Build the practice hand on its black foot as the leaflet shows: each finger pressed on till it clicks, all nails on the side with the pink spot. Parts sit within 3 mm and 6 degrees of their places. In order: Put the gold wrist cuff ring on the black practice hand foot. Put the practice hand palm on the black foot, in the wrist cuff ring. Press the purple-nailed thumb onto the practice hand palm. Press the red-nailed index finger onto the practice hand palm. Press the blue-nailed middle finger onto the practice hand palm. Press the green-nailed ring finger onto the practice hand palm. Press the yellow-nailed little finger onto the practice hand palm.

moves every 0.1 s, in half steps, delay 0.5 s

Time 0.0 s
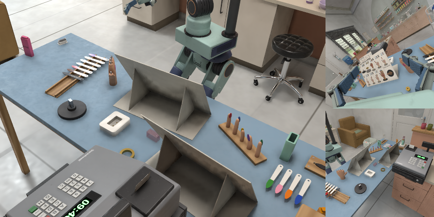C540 R476669643480507402411541521138e533589694

hold
B502502502
B507507506
B514514512
B521521517
B526527522
B530531525
B533534528
B534534528
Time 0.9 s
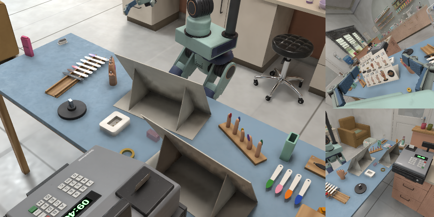C540 R476669638482507402411541519138e532589689

B533533528
B530531526
B526527522
B521522518
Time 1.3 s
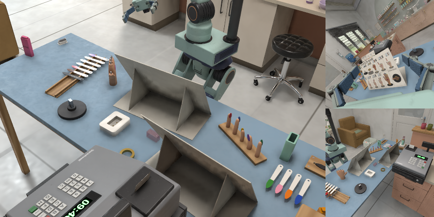C540 R477669613489507401410541513138e529589669

B515516513
B508509507
hold
hold
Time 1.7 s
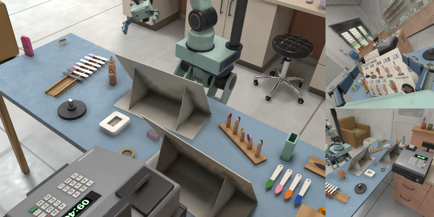C540 R481669588497507400409541506138e528589647

hold
hold
hold
R490494477504494502500
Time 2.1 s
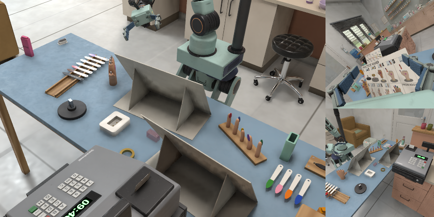C540 R482669579499507400409541503138e528589640

R483488449508488505500
R475488419514482507500
R472490404517480509460
R471494392519478513460
R475498387519476513460
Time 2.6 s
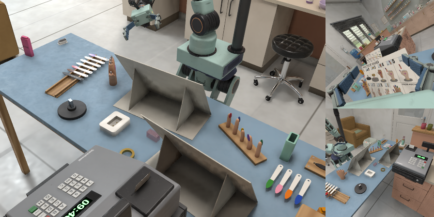C540 R482669579500507400409541503138e528589640

R479506387517476515460
R479514389517476515460e449520479
R481524393517478517472
R481536395515480519500
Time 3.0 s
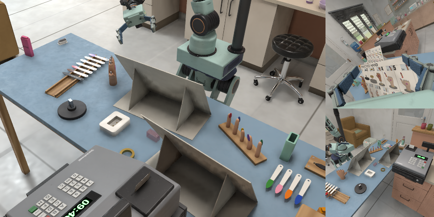C540 R476667561514518403407536494134e525588631

R485548397515480519500
R486558403515482517500
R488568409513484519500
R492576412513486519500
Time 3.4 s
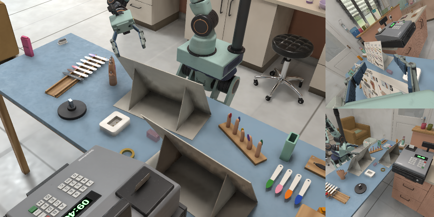C540 R471669537530534411406527479081e513592626

R495582420511488517500
R495586426509490517500
R496592430509492517500
R500594430509494515500
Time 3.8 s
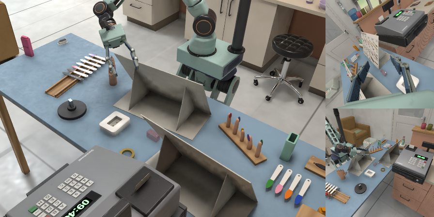C540 R468680515539548421408518466075e499601615

R502598434509494515500
R502598436509494515500
R504596440507496514500
R507594445507496512500e484558443
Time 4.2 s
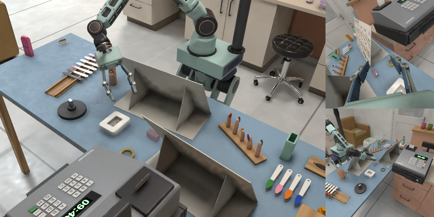C540 R467698498540558429410510457075e489612600

R505576460505498510500
R504554472502500506500
R503528486502500504500
hold
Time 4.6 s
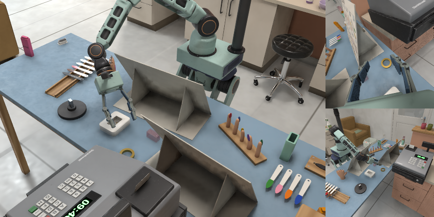C540 R467718483538567436412503452075e485624585

R498500502
hold
hold
hold
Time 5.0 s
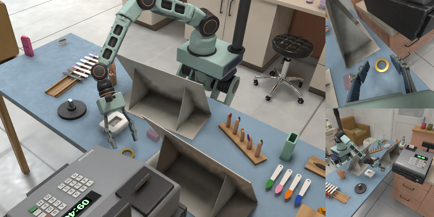C540 R469733475536570439413501450075e483632578

R500518504
R501536508
R504542500
R507534490
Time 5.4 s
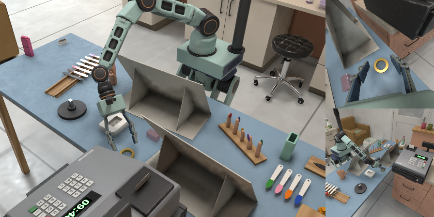C540 R469733475535571439413500450075e483632578

R509526485
R507518490
R502508496
hold
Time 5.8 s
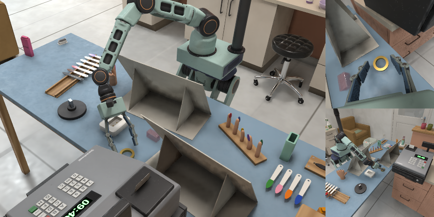C540 R469738476535571439413500450075e482634578

hold
R500500500500500500468
hold
hold
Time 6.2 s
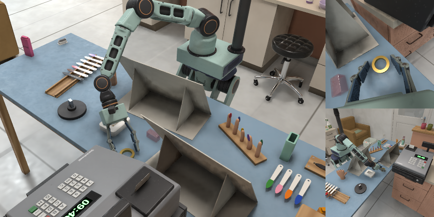C540 R470743473535571439413500450075e481638575

hold
hold
hold
hold
hold
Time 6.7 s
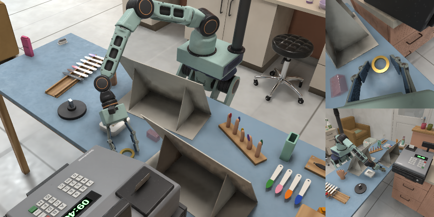C540 R470743473535571439413500450063e481638575

R500480502
R496460504
R483440519504498504500
R466436538508496503500
R454442557502498500500
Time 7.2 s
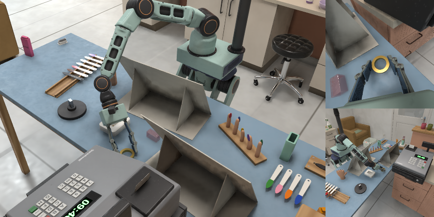C540 R470743473535571439413500450057e481638575

R444460568496502496500
R452476559494502496500
R466486540496500498500
R483494519
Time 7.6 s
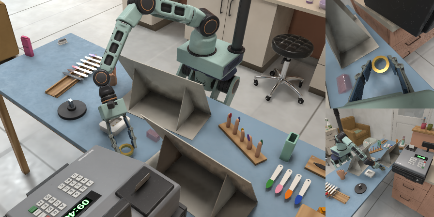C540 R468734476534573440414500450057e484630578

R494498506
hold
hold
hold
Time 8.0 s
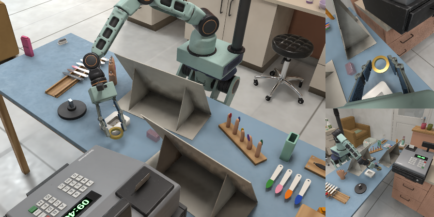C540 R457726489535571439413500451057e482627587

B501496500
B502489500
B504482500
B505476500
B507471500
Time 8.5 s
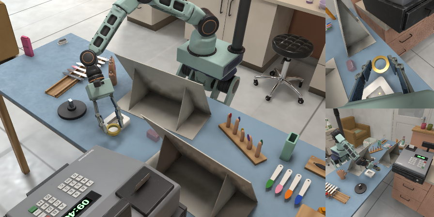C540 R456725491535571439413500450057e482627587

B508468500
B508467500
B507469500
B506471500
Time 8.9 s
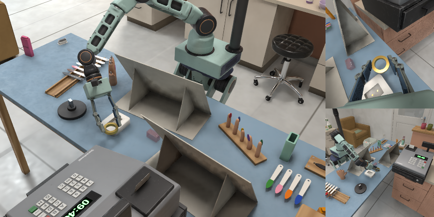C540 R451725493535571439413500450057e475627591

B506475500
B505481500
B503488500
hold
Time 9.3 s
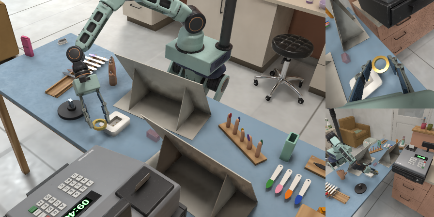C540 R438725499535571439413500450057e462627597

hold
hold
hold
hold
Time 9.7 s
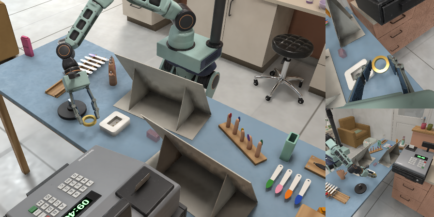C540 R429725504535571438413500450057e455627600

R485492519500502500500
R470484538500504500500
R454476561502506500500
R445472574502508500500
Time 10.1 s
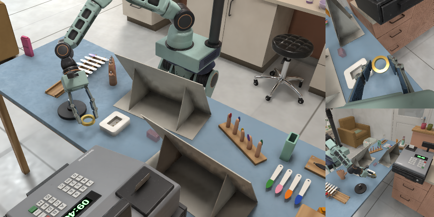C540 R429725504535571439413500450057e454627601

R439468582502510502500
R439472586502512500500
R439482584500514500500
R441496578498512498500
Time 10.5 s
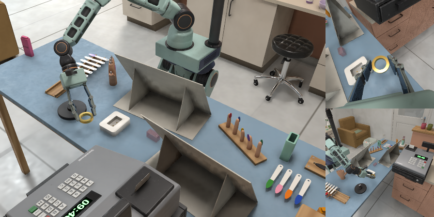C540 R424723510534571438412500452057e454625605

R456512559498510498500
R472524536
R487518515500502500500
hold
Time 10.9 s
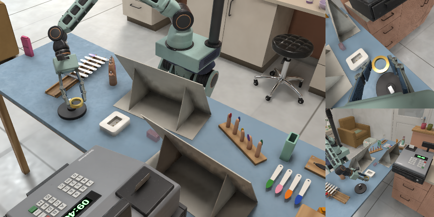C540 R411717528528572436408500460057e454620615

hold
hold
hold
R502520504
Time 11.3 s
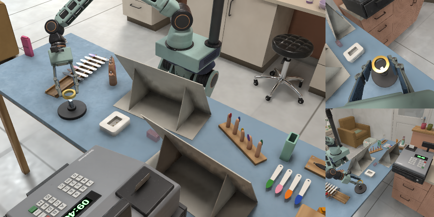C540 R403720539525571434406500466057e452623620

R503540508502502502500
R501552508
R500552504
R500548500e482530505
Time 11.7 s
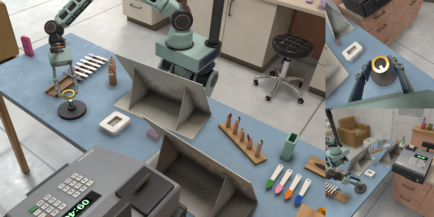C540 R402720539524571434406500466057e452623620

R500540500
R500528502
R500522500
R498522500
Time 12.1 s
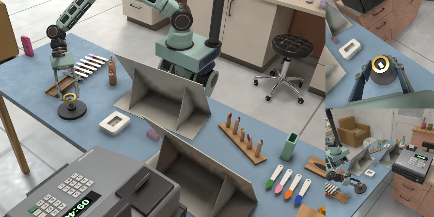C540 R403728540523571434406500467057e449628620

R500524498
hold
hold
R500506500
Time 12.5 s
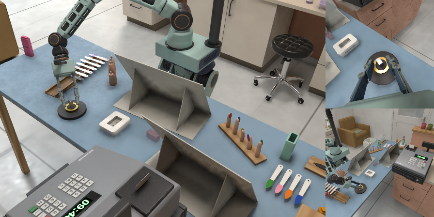C540 R403736540523571434406500466043e447631621

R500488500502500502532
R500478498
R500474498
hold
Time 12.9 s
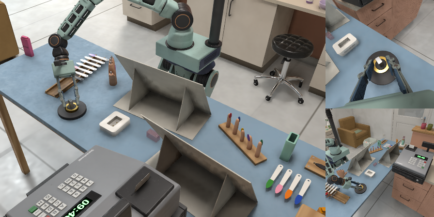C540 R403737540524571433406500466044e446633621

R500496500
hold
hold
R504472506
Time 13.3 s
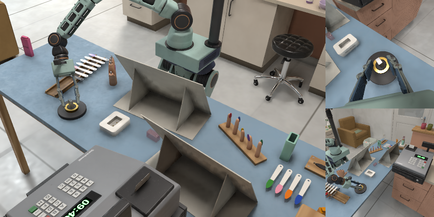C540 R403734540523571434406500467055e447631621

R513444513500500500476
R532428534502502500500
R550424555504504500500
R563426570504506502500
